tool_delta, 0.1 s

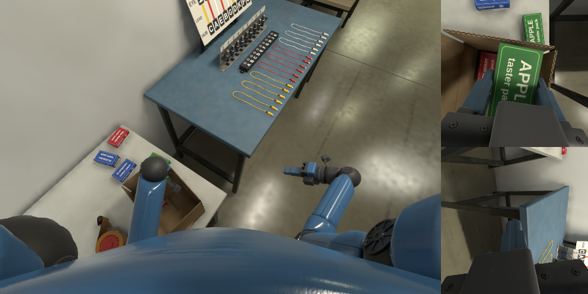R 285 807 325, -75 57 34, -52 -82 24, 0. L -248 731 283, -28 91 30, 72 0 69, 62. Base. Head 0 61. Camera 1733, 0 88 48, 100 0 0

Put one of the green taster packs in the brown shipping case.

R500500500 L480503542500501500485 B500500500 E501500
